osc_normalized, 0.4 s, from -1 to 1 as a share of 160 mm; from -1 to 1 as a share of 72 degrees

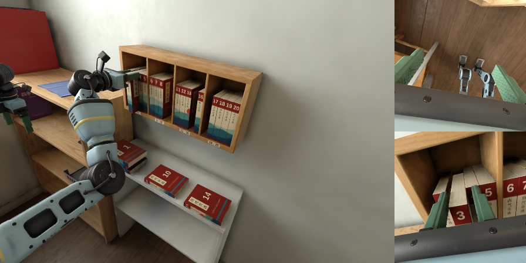R 758 -126 458, 99 -14 -1, -14 -99 0, 37. L 505 249 222, 0 0 -100, 0 -100 0, 110. Base. Camera 129 -628 685, 82 25 -52, 36 -92 12

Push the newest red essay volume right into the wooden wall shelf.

[-0.039, 0.011, -0.019, 0.000, 0.000, 0.000, 0.35, 0.000, 0.000, 0.000, 0.000, 0.000, 0.000, -1.00, 0.000, 0.000, 0.000]
